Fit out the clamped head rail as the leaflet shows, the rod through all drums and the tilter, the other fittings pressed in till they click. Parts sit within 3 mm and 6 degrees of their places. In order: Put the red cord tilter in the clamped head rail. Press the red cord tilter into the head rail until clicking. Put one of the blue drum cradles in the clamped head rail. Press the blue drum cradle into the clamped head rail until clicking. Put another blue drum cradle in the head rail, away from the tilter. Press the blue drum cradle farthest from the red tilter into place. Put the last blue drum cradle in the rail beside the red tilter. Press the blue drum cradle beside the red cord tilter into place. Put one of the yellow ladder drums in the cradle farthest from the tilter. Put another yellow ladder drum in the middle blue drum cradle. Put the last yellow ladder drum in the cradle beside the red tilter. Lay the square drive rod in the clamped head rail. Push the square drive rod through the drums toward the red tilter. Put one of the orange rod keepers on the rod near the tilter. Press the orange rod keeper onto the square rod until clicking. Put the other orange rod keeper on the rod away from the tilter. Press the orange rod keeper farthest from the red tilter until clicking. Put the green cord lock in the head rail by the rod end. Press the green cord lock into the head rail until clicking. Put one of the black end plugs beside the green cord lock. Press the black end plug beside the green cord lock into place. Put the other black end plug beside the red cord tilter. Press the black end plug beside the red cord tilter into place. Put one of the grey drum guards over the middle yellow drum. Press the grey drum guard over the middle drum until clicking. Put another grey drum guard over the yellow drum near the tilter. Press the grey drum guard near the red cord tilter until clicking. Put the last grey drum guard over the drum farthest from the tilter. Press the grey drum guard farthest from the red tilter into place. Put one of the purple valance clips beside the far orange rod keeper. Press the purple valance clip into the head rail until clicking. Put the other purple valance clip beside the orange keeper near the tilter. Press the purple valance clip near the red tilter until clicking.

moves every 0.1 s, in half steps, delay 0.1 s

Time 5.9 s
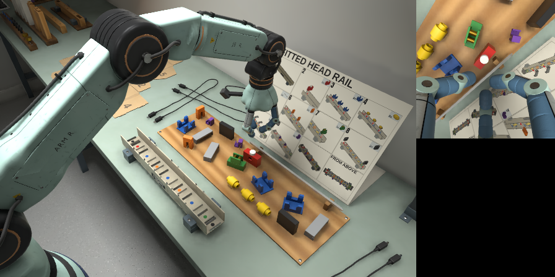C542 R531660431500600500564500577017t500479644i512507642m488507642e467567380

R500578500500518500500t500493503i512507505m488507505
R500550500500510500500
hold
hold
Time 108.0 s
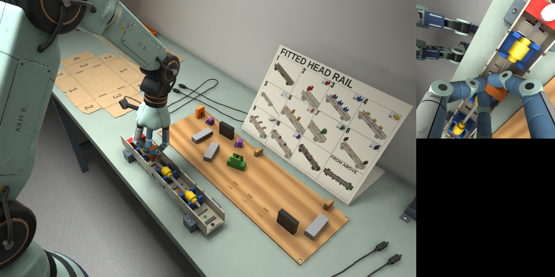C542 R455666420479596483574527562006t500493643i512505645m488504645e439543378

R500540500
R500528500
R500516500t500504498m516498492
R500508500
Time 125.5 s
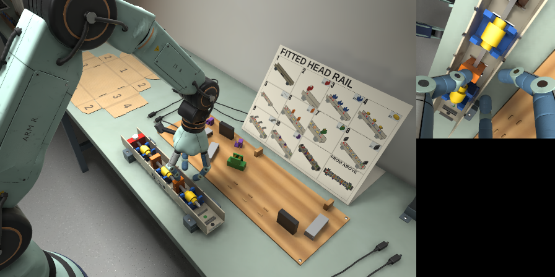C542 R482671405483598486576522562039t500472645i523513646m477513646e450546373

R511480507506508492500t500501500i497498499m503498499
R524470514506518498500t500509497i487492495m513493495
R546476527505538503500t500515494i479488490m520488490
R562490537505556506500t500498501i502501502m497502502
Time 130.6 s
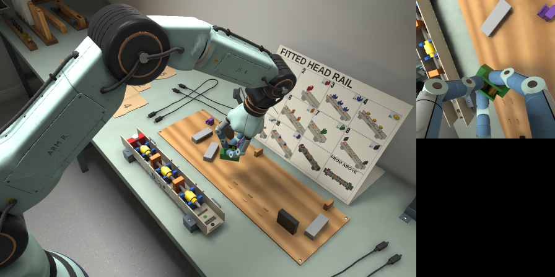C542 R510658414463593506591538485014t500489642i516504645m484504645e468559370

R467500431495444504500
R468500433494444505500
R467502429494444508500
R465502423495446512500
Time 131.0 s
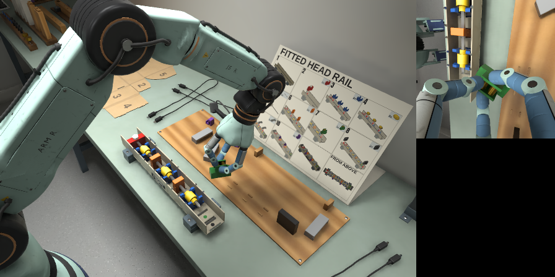C542 R502658396463592485588540527014t500489642i516504645m484504645e463552368

R463504421496450514500i484497493
R468508433496462511500
R476512449496474508500
R488508473
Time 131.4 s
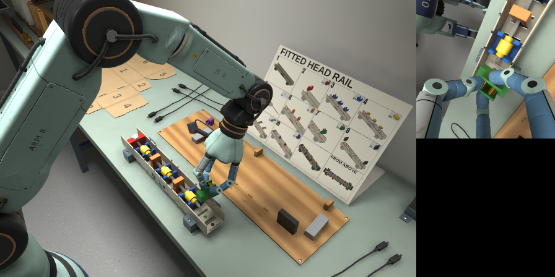C542 R496659382462588472573547550014t500489642i516504645m484504645e461549365

R496504493498496501500
hold
R500500500
R500500500
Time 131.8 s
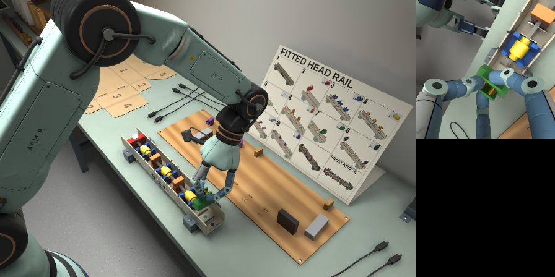C542 R494660378463587469569549554014t500489642i516504645m484504645e460548365

R502508499
R503516497501500502500
R502516499
R501512502
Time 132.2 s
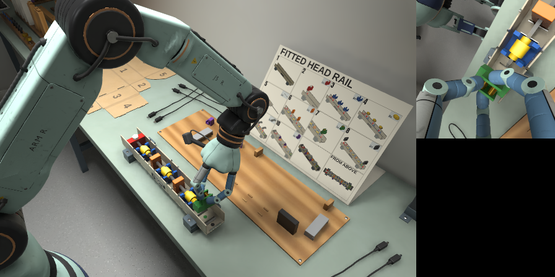C542 R495662378462587469568549554014t500489642i516504645m484504645e461549365

R503510503
R504510502
R503512500502500499500
R499516498503500495500
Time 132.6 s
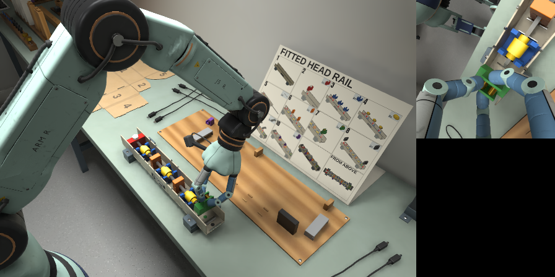C542 R495664378462587469568549554014t500489642i516504645m484504645e463551366

R493528495510500487500
R489538493515500480500i484498493
R492534494511500485500
R497522497m516497493
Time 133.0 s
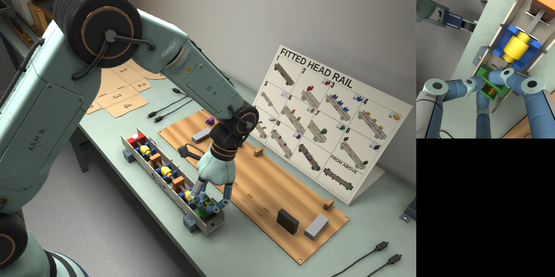C542 R494671377471593476573537558014t500489642i516504645m484504645e461549365

R500512500
hold
Rt500501500
hold
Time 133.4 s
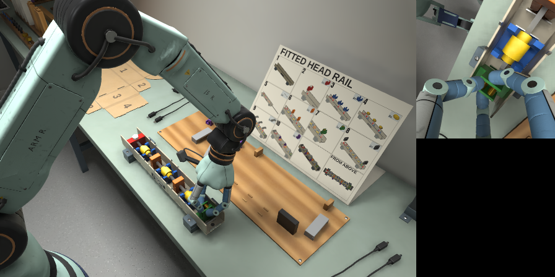C542 R494673377472593477573536558014t500489642i516504645m484504645e461549365

Ri489497495m512497495
Rt500501500i496499499m504499499
Rt500499500i501501500m499501500
Rt500497500i503502500m497502500
Rt500495500i504503500m496503500
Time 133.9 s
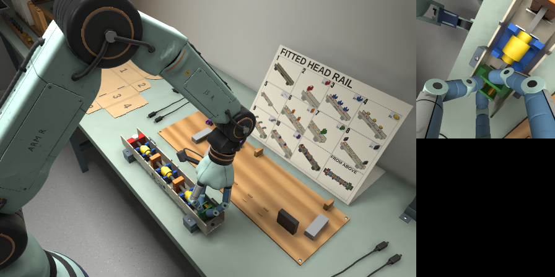C542 R494673377472593477573536558015t500489642i517504645m483504645e461549365

Rt500485503i508509501m492508501
Rt500481504i507509501m494508501
Rt500481504i504507501m496507501
Rt500493502i502504501
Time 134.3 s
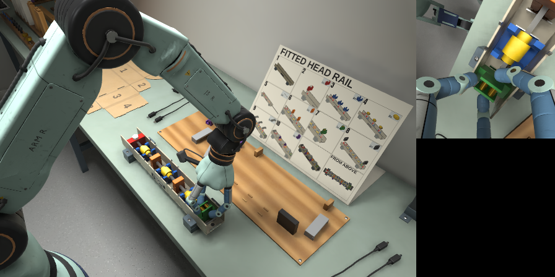C542 R494673377472593477573536558038t500473645i524511645m476512646e461549365

Rt500501501i502505501
Ri502505501
Ri502506501
R501498502i503506501
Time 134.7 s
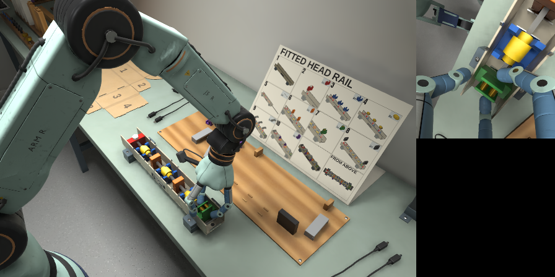C542 R494673377472593477573536558041t500470646i524512646m475514646e461549365

R503484503i503506501
R504468505503502497500i503506501
R516472513513500484500i502505501
R528486521521498475500i500499500
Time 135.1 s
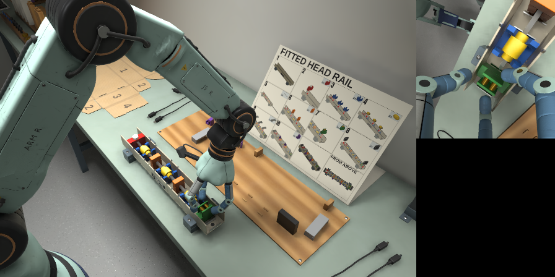C542 R496669379477596481575530559044t500471646i527518647m475514646e458545363

R528506521516498479500i499497499
R520522515508500488500
R510524510i499498500
R503520503502500499500
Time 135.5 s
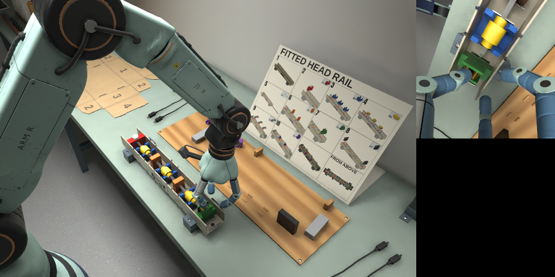C542 R500671382487599489577517562043t500471646i526516646m475514646e457544362

R500516500
R499520498
R499526498t500497502
R500532500
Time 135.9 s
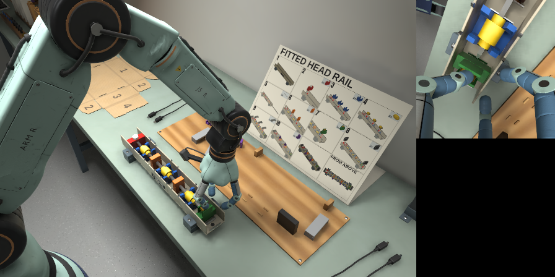C542 R500673382487599489577517562041t500474644i526515647m475514646e458545363

R500534500
R500536500t500496504
R500536500t500495505
hold
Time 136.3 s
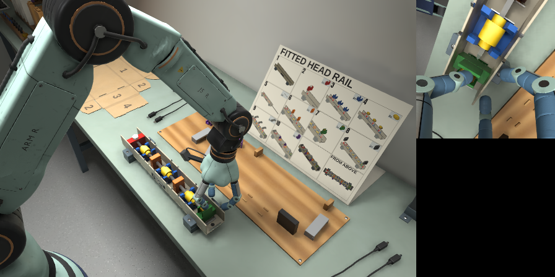C542 R500673382485598488576519562041t500473644i526515647m475514646e459547364

Rt500494506
Rt500494506
R499532498t500485506i506504500m493505501
R499514498t500474505i513507500m486508501
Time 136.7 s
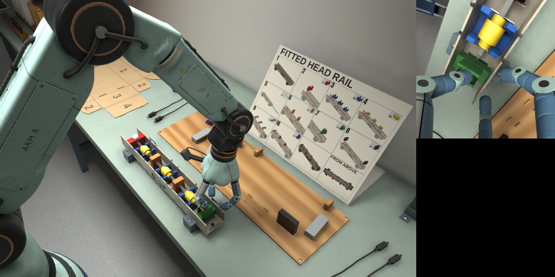C542 R500673382485598487576519562043t500472645i527515647m474515646e459547364

R499492498t500471504
R501474494t500470503m492505500
R508460488505500496500t500471501
R546468480505498493500t500497498
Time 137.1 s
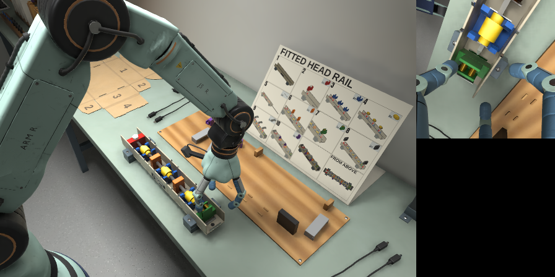C542 R502668382487599490577516562081t500442649i538522647m462522647e456543361

R586484473506498492500t500511498
R605496467508498491500t500514499
R608498465508500488500t500509499
R606500465508500488500
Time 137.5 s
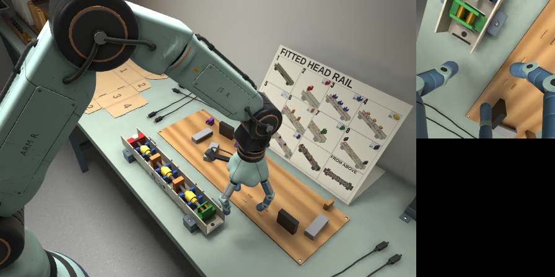C542 R520666376493600494577509563075t500453647i538522647m462522647e462546358

R603504464507498489500
R584512472506498492500
R560516482
R531510490502500496500
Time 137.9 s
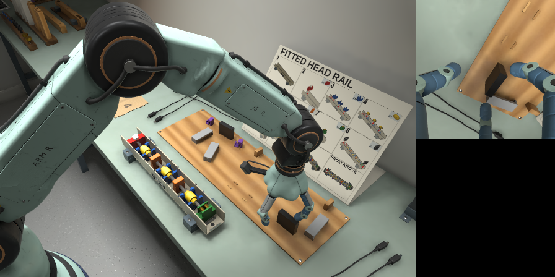C542 R541667370499600500577501564073t500456647i538522647m462522647e472553354

hold
hold
hold
R498514501499498498500
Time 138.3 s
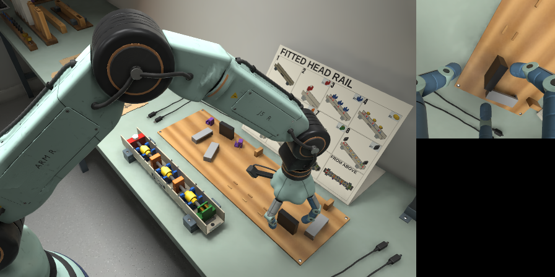C542 R543668369500600500577500564073t500456647i538522647m462522647e474555353

R500526503499496498500
R500528503
R500526500
R499520498
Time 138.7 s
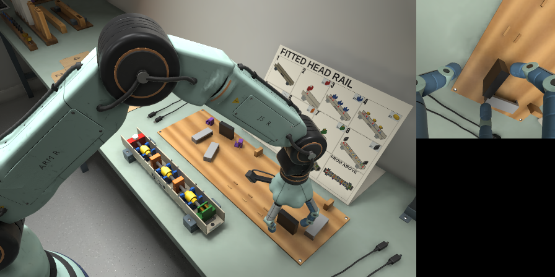C542 R543673370501600500576500566073t500456647i538522647m462522647e475557354

R500512500
R500506500
hold
hold
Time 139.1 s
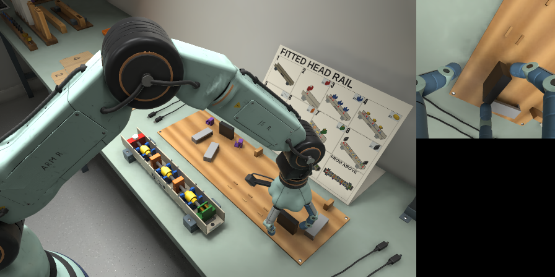C542 R543675369501600500576500566073t500456647i538522647m462522647e476558354

hold
Rt500505500i495498500m505497500
hold
Rt500505500i495498500
Rt500501500i499499500
Rt500505499i494496499m506496499
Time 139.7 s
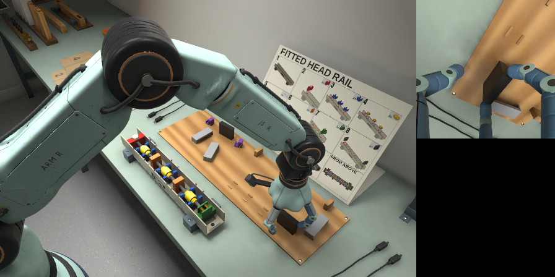C542 R543675369501600500576500566063t500460647i534520647m466520647e476558354

Rt500509498i488493497m512493497
Rt500514496i482490494m518490494
Rt500510497i484492495m516492494
R500498500t500494502i499503501m501504501
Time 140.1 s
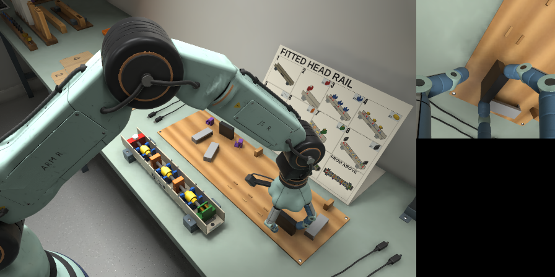C542 R543675369501600500576500566053t500469645i532515646m468515646e476558354

R500496500m500505501
R500488500i499505501m500506501
R500478500i497504500m502504500
R500470500m503503500
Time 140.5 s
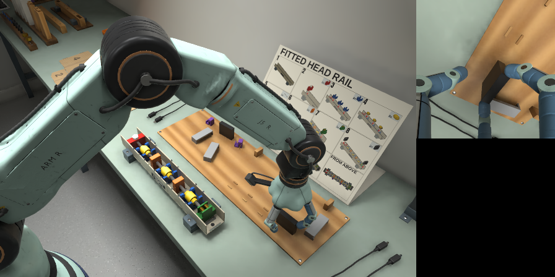C542 R543674369501600500576500566059t500464647i534518647m466518647e476558354

R500464500m504502500
R500472500i497501499m504500499
R500488500i496500499
Ri496499499m505498499
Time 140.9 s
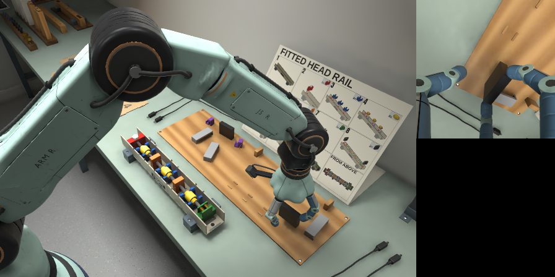C542 R543668369501600500576500565061t500463647i533521647m466521647e473555353

Ri495498499
Rm505498499
R496486501500492500500i495498499m505498499
R488462502500478500500i494498499m506497499
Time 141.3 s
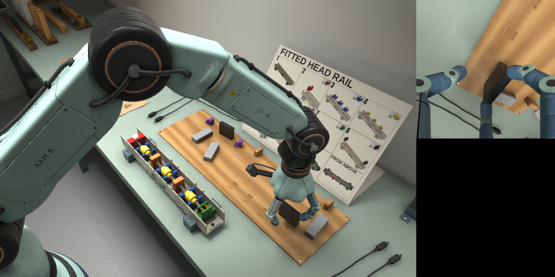C542 R543667369501600500576500566060t500463647i533520647m467520647e473554353

R473452499498462501500i494497499
R455458499498446501500
R445472499497438500500
R443484500497436500500i493498499m506498499
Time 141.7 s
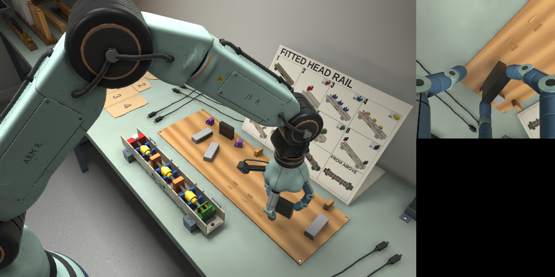C542 R537658369501600499554500584059t500463647i533519647m467518647e466547352

R443492500498434501500m507498499
R445496499498434501500i493498498m507499498
R445498499498436501500i493499498
R445500499497436503500i492499498
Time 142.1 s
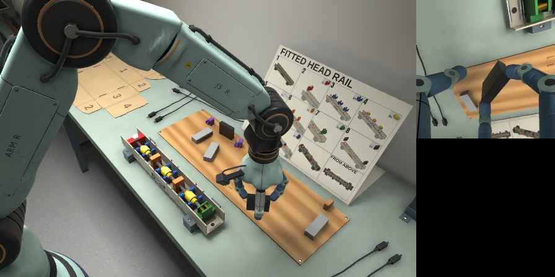C542 R523656369502600498501501600058t500463647i533518647m467518647e455539352

R442500499496434501500m508499499
R438502500498434501500
R435506499498440501500
R439510498497452503500
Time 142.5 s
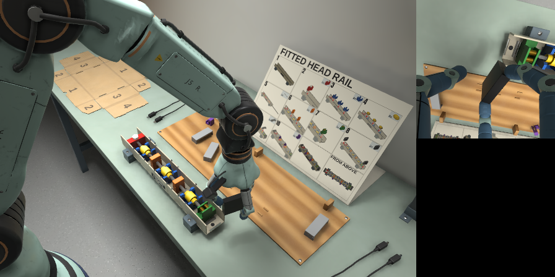C542 R511656369503600498458503591058t500463647i533518646m467518647e448535351

R457510499498468501500i491500498m509499498
R482506500
hold
Rm510500498
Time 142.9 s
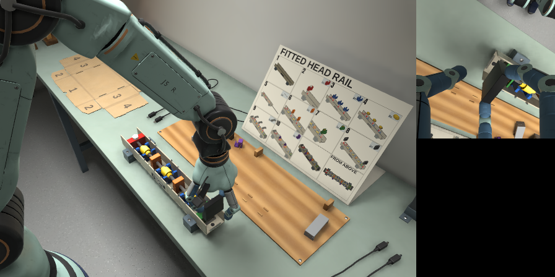C542 R502658368503600497437504577058t500463647i532518646m467518647e443532350

hold
R498502501501500502500
R498506501504498502500i490499499
R498514501504498502500m510499498
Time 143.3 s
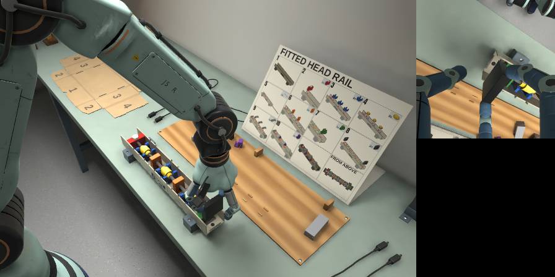C542 R502658369502600498437503577059t500463647i533519646m468519647e444533350

R498524501
R500530500i489499498
R500532500
R500532500
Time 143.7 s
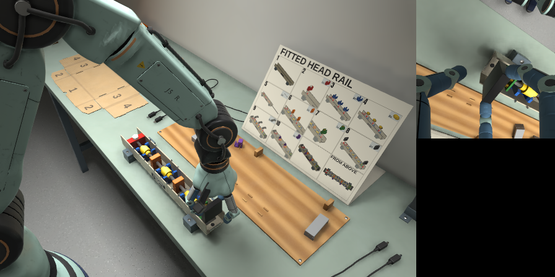C542 R502663369502600499436501577059t500463647i533519647m468519647e447534351

R500532500m511498498
R500528500i488498498
R500520500i488498497
R499510498
